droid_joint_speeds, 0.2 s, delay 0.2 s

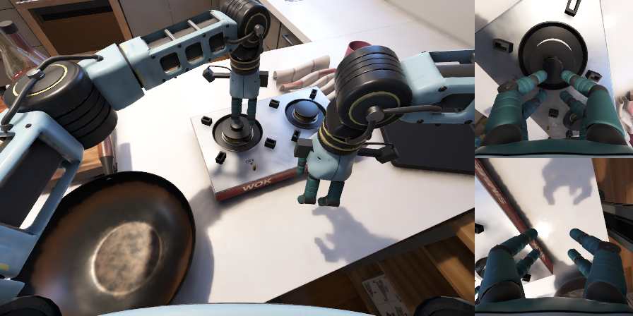R joints 121 51 -110 136 -73 80 86, 324 -143 150, 0 0 -100, -99 11 0, 46, tips 19 -32 131, 19 31 131, -19 31 131, -19 -31 131. L joints 89 4 -83 62 -93 94 51, 534 -20 129, 0 -3 -100, 99 -11 0, 20, tips 19 18 131, 19 -18 131, -19 -18 131, -19 18 131. Torso joints 748. Base. Head 0 55. Camera 126 -1 522, 57 0 -82, 0 -100 0

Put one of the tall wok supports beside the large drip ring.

[0.00, 0.00, 0.00, 0.00, 0.00, 0.00, 0.00, 0.58, 0.000, 0.000, 0.000, 0.000, 0.000, 0.000, 0.000, 0.000, 0.000, 0.000, 0.000, 0.000, 0.09, 0.19, 0.06, 0.28, 0.10, 0.15, -1.36, 0.82, 0.000, 0.000, 0.000, 0.000, 0.000, 0.000, 0.000, 0.000, 0.000, 0.000, 0.000, 0.000, 0.000, 0.000, 0.000, 0.00, 0.00, 0.00]
